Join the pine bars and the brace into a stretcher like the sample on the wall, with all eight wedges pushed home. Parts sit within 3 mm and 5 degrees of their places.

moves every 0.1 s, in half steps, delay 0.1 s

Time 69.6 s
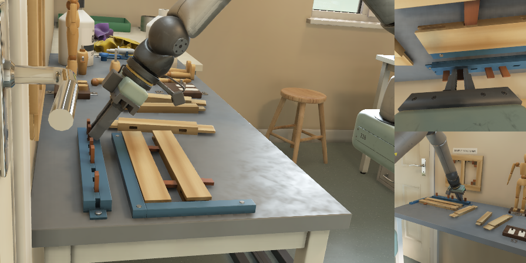C519 R459580460445582485526500403015e556472492

R500470500500498500500
R504466502504494502500
R512468503511484505500
R527480505521466512500
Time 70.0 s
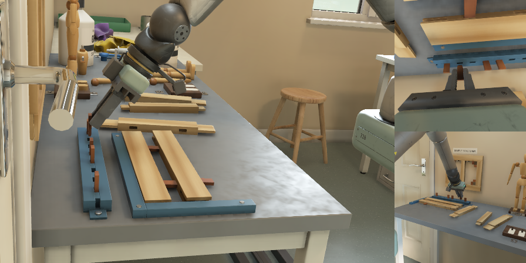C519 R460573461445582485528502404015e558469495

R537492508534448518500
R547502507545438521500
R553508508551432524500
R555508510555428526500e552482395
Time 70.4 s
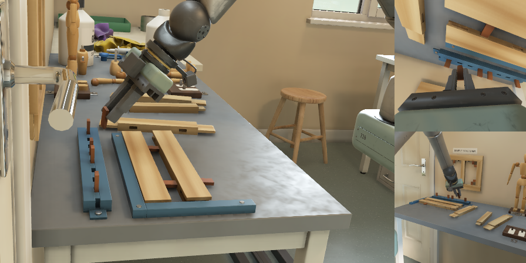C519 R467571462440579484558529424015e565462490

R557506509560426527500e552494395
R558508513564426529500e552508391
R558508511566426531500
R556506514566428532500
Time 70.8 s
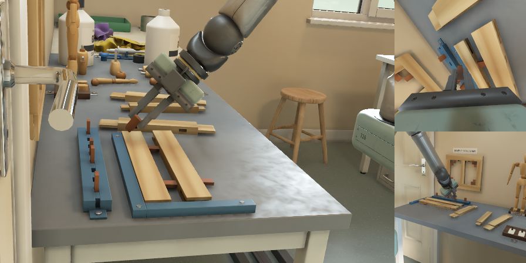C519 R481573464434573482576564486015e576460467

R556506514568430532500
R558508511570432532500
R558508511570434532500
R558510511572436532500e550588393
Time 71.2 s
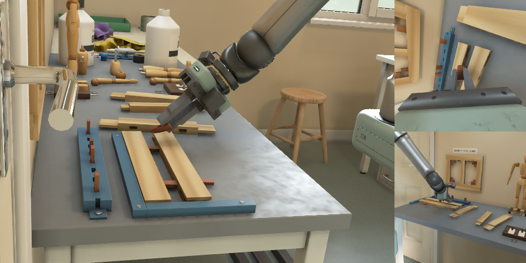C519 R494575467428566481547568557015e587469444

R557512509574438532500e552604397
R549516506570442530500e546614410
R535522508564450527500
R517530504549462520500
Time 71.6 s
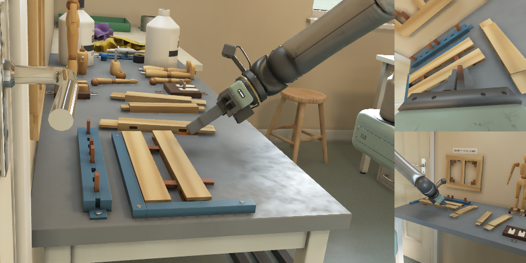C519 R506577469422560479497529596015e598490423

R500532500532476512500
R494524499517488506500
R494512497508494501500
R496504498502498500500
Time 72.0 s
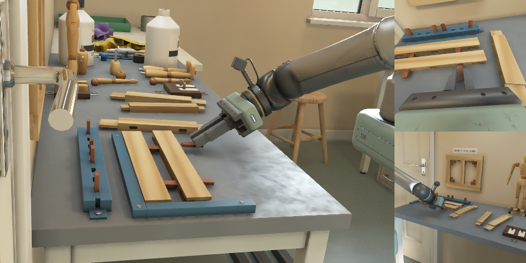C519 R507583469420557479475501597015e600508415

R498502500
hold
hold
R498500500
R494500501
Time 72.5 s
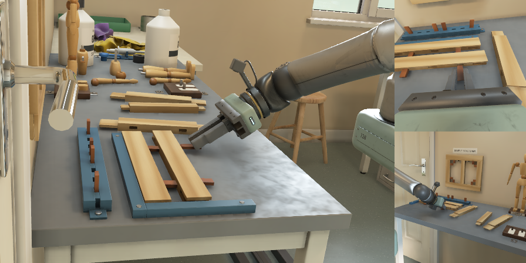C519 R507583469421557479474500597015e600509415

R490500499
R485502496
R479500494
R473500491
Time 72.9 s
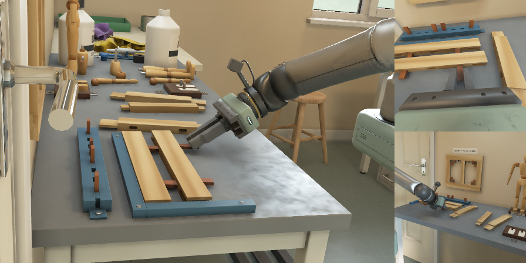C519 R506583469421557479474500597015e599509415

R475502491
R479498490
R479498492
hold
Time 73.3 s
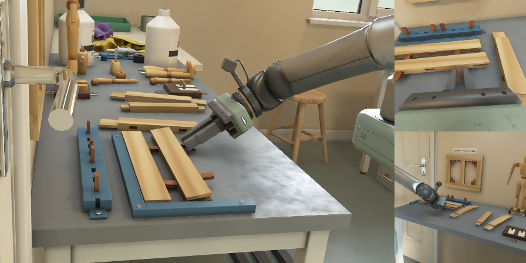C519 R503584468422559479474500597015e598508416

hold
R485500494
R489500495
R494498497
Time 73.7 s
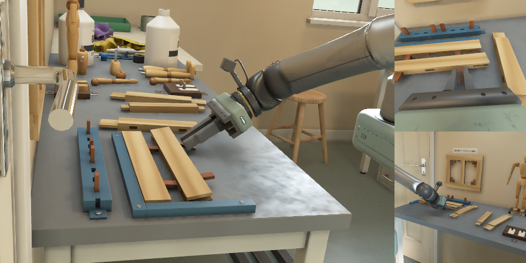C519 R503584468422558479474500597015e598508416

R500498498
R506498501
R513498505
R517496506
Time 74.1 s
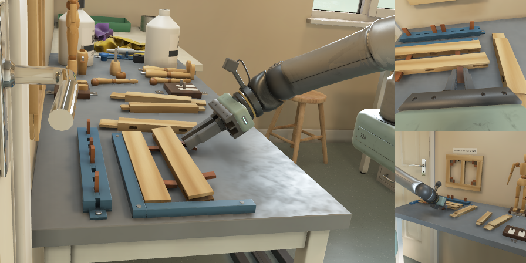C519 R503583468421557479474500597015e598509416

R515494504
R510494503
R506496501
hold
